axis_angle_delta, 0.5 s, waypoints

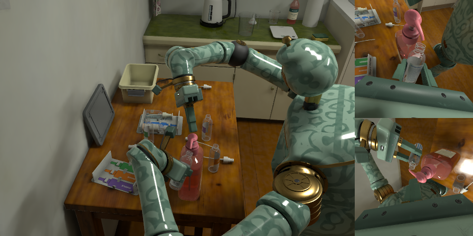R 444 99 1031, -45 50 -74, 49 -55 -67, 0. L 439 180 936, -18 -67 -72, -96 27 0, 37. Base. Camera 186 779 1618, 33 -73 -60, -91 -42 1

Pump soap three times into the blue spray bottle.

right position: 0.0 0.2 -0.4; rotation: 0.13 -0.87 0.47 0.1
left position: -0.1 -0.1 -0.6; rotation: 0.35 -0.41 -0.84 0.1; gripper: 3.3
base: 0.0 0.0 0.0
